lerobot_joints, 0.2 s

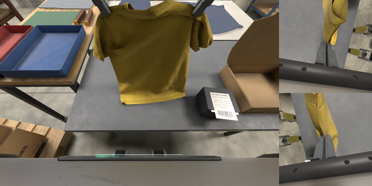R joints 121 48 -100 95 -52 82 -43, 443 -152 342, 1 42 -91, 100 0 1, 3. L joints 127 38 -110 94 -45 73 -41, 443 89 342, 0 -42 -91, -100 0 0, 2. Torso joints 410. Base. Head 0 58. Camera 109 0 468, 53 0 -85, 0 -100 0
{"right_j1.pos": 120.7, "right_j2.pos": 48.3, "right_j3.pos": -100.5, "right_j4.pos": 94.7, "right_j5.pos": -51.9, "right_j6.pos": 82.4, "right_j7.pos": -43.2, "right_grip.pos": 3, "left_j1.pos": 127.3, "left_j2.pos": 37.9, "left_j3.pos": -110.0, "left_j4.pos": 93.7, "left_j5.pos": -45.0, "left_j6.pos": 73.3, "left_j7.pos": -40.8, "left_grip.pos": 2, "t1.pos": 410.1, "forward.pos": 0.0, "left.pos": 0.0, "turn_left.pos": 0.0, "pan.pos": -0.1, "tilt.pos": 58.0}

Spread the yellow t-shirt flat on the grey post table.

{"right_j1.pos": 123.7, "right_j2.pos": 49.8, "right_j3.pos": -99.2, "right_j4.pos": 96.6, "right_j5.pos": -49.3, "right_j6.pos": 84.3, "right_j7.pos": -41.0, "right_grip.pos": 1, "left_j1.pos": 130.1, "left_j2.pos": 39.9, "left_j3.pos": -108.1, "left_j4.pos": 95.9, "left_j5.pos": -43.1, "left_j6.pos": 75.3, "left_j7.pos": -38.6, "left_grip.pos": 1, "t1.pos": 409.0, "forward.pos": 0.0, "left.pos": 0.0, "turn_left.pos": 0.0, "pan.pos": -0.1, "tilt.pos": 57.9}
